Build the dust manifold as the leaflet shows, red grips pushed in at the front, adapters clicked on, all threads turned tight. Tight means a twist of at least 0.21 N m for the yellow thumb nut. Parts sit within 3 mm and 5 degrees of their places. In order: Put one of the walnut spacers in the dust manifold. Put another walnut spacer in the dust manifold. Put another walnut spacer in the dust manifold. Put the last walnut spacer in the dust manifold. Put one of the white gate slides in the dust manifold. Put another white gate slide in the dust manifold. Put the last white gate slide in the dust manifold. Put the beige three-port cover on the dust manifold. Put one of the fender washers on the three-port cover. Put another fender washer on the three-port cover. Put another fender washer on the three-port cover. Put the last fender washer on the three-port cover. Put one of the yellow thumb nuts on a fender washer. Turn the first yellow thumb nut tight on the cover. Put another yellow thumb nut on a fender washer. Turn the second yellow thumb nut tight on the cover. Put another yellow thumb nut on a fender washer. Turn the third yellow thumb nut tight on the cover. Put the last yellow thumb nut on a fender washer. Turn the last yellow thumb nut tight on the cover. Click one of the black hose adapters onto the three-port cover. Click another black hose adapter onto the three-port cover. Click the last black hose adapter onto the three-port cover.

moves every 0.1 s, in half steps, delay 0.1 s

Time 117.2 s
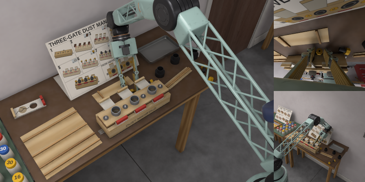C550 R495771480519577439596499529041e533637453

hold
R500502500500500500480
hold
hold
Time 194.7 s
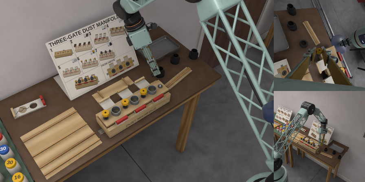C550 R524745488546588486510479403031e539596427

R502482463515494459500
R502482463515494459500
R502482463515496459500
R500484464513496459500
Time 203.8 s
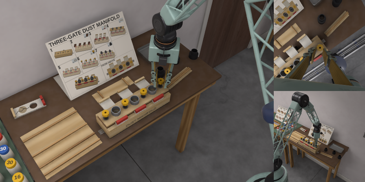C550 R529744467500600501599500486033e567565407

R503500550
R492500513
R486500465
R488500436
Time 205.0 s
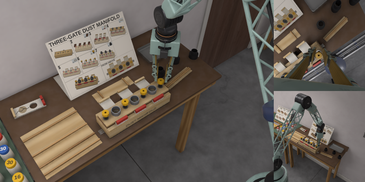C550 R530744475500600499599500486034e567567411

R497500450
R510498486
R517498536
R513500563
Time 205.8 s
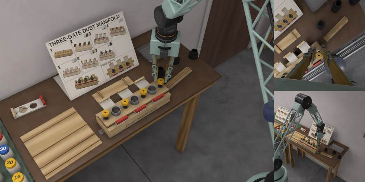C550 R530744475500600499599500486034e567567411

R497500450
R511500488
R517500536
R513500563
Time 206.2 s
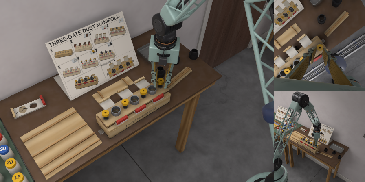C550 R530744468500600501599500486034e568566408

R503500552
R492500513
R486500465
R488500436
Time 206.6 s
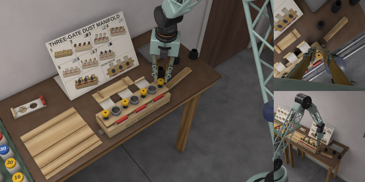C550 R530744475500600499599500486034e567567411

R497500450
R511500488
R518502538
R514500565
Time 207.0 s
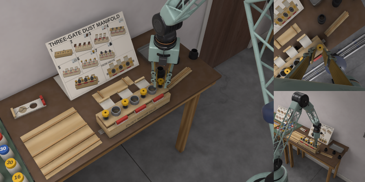C550 R530744468500600501599500486034e568566408

R503500550
R491500511
R488500464
R488502436
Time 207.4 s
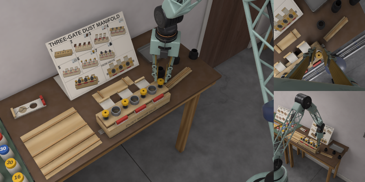C550 R530744475500600499599500486034e568567411

R497500450
R509500489
R518500538
R514500565
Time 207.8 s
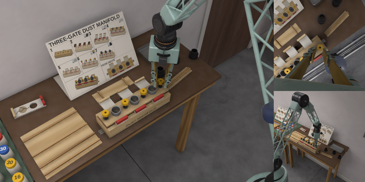C550 R530744468500600501599500486034e568566408

R504502549
R491502511
R486500465
R488500441
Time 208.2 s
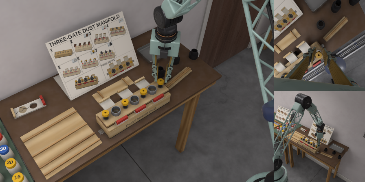C550 R530744475501600499599499486034e567568411

R497498467
R506498513
R509500526
hold
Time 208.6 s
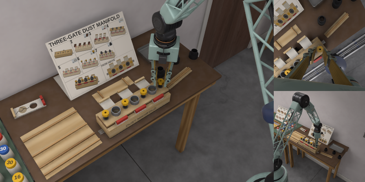C550 R530744471500600500599500486033e568567409

hold
hold
R500500500500500500489
hold
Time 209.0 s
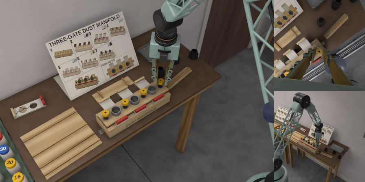C550 R530744471500600500599500486033e568567409

hold
hold
R500500500500506500500
R500500500500534500500
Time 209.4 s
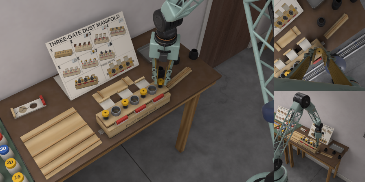C550 R530744471500600500599500485029e568567409

R501500502500564500490
R501500502500578500500
R501500502500580500500
R500500500500580500500
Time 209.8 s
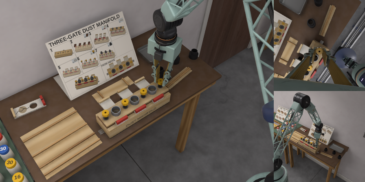C550 R530744471500600500577500437028e568567410

R500500500502580499500
R502500499502580499500
R503500501500580500500
R503500501500580500500
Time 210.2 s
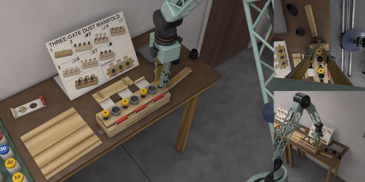C550 R530744471500600500528500404028e568567410

R502500499500580500500
R502500499500580500500
R502500499500580500500
R502500499500564500500
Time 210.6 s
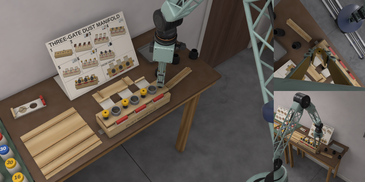C550 R530744471500600500468500405028e568567410

R502500499500534500500
hold
hold
R502500499500500500510
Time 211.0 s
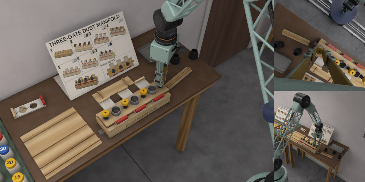C550 R530744471500600500455500411028e568567410

R502500499500500500508
hold
hold
R500500500502496499500
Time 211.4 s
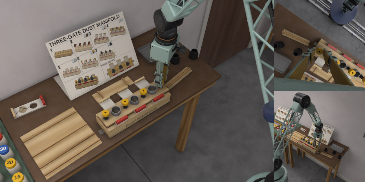C550 R530744471500600500454500411037e568567410

R500500500500470500500
R500500500500440500500
R500502500500424500500
R499500498500420500500
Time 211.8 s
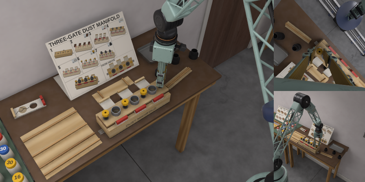C550 R530745471500600500490500401037e568567410

R500500500500422500500
R500500500500422500500
R500500500500422500500
R500500500500422500500
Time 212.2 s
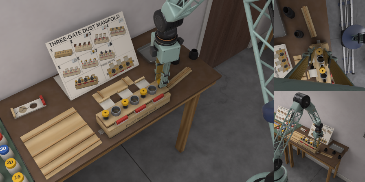C550 R530745471500600500547500412037e568567409

R500500500500422500500
R500500500500422500500
R500500500500422500500
R500500500500422500500
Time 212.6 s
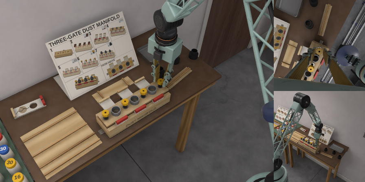C550 R530744471500600500588500453037e568567409

R500500500500422500500
R500500500500422500500
R500500500500422500500
R500500500500426500500
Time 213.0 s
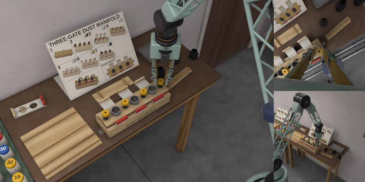C550 R530744471500600500600500510037e568567410

R500500500500452500500
R500500500500482500500
hold
R500500500499502498485
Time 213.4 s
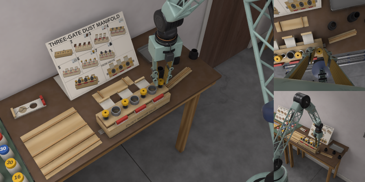C550 R530744471500600500595500531037e568567410

hold
R500500500500500500500
hold
hold
